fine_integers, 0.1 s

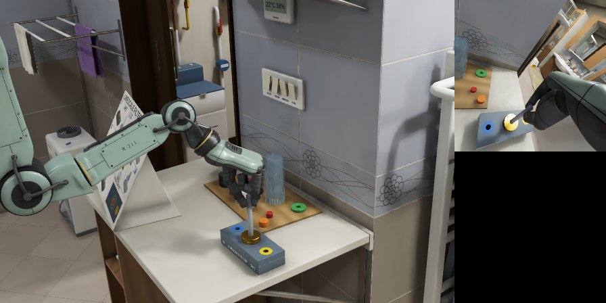R 563 -93 152, 7 -5 -100, 82 -57 9, 0, tips 18 42 148, 22 67 150, 8 54 76, -13 52 67. Base. Camera 6 -1056 753, 43 81 -39, 87 -49 -7
56278,-9315,15203,27134,14207,660,0,1772,4240,14812,2214,6674,14999,812,5422,7567,-1344,5182,6719,0,0,0

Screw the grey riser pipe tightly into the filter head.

56435,-9137,15296,28757,10402,492,57,2180,5775,14306,2455,5400,14484,808,5386,7624,-1342,5186,6709,-3,0,1
